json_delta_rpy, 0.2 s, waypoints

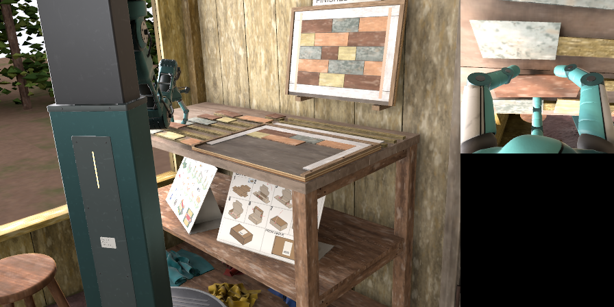R 546 107 31, 0 0 -100, -86 -51 0, 68, tips 0 -42 152, 36 21 152, -38 22 152. Base. Camera -1157 -704 452, 91 31 -29, 30 -95 -8

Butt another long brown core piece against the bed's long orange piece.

{"arm": {"position": {"x": -7.9, "y": -30.0, "z": 17.1}, "rotation": {"roll": 0.2, "pitch": -1.0, "yaw": 0.0}, "grip": 0.36, "thumb": {"thumb_x": 0.0, "thumb_y": 1.4, "thumb_z": -0.5}, "index": {"index_x": -2.6, "index_y": -1.3, "index_z": -0.5}, "middle": {"middle_x": 5.5, "middle_y": -2.7, "middle_z": -0.8}}, "base": {"forward": -0.1, "left": 0.0, "turn_left": 0.0}}
